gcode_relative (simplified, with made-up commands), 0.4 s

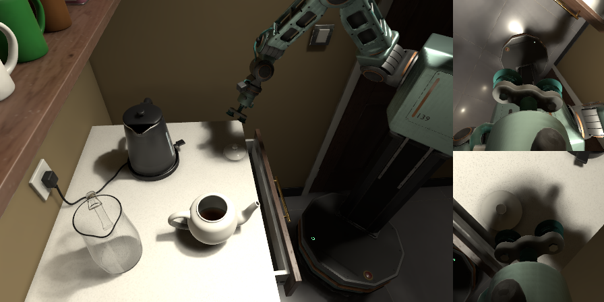R 413 -572 1036, 49 -13 -86, 24 -93 28, 40. L 380 -50 1410, 2 -8 -100, -46 -89 6, 40. Camera 1023 -141 1633, -55 -42 -72, -63 77 3

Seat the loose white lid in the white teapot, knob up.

T1 G91 G1 X-8.9 Y2.6 Z-4.9 A1.5 B-0.1 C0.0 S40.0
